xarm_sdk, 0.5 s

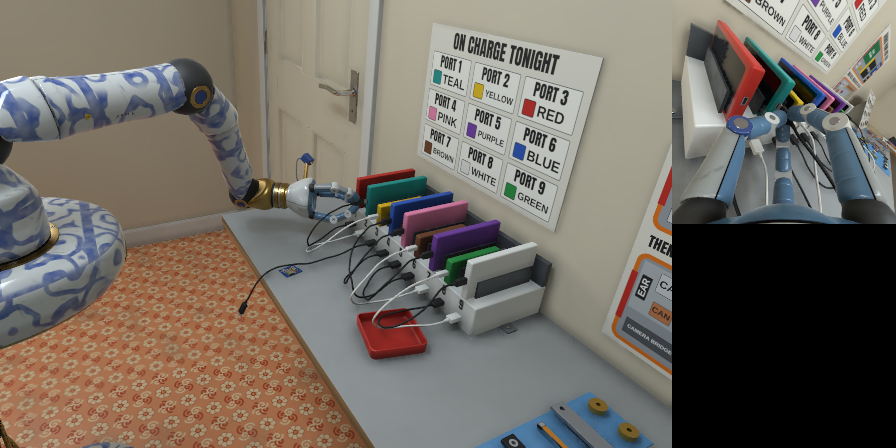R 711 85 881, 81 -59 1, -59 -81 4, 4, tips 0 -4 145, 12 6 145, -10 4 145. Base. Camera 198 -784 1367, 42 77 -47, 89 -46 4
arm.set_servo_cartesian([710.9, 84.9, 880.6, 72.1, -87.4, 71.7])
arm.set_gripper_position(22)
arm.move_thumb(0.0, -4.5, 144.6)
arm.move_index(12.3, 6.2, 145.5)
arm.move_middle(-10.4, 4.4, 145.3)
base.move(0.0, 0.0, 0.0)

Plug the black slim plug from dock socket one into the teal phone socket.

arm.set_servo_cartesian([715.3, 84.2, 878.8, 78.3, -87.3, 65.7])
arm.set_gripper_position(0)
arm.move_thumb(0.0, -2.6, 143.7)
arm.move_index(-5.6, 1.3, 135.7)
arm.move_middle(7.6, 0.4, 135.3)
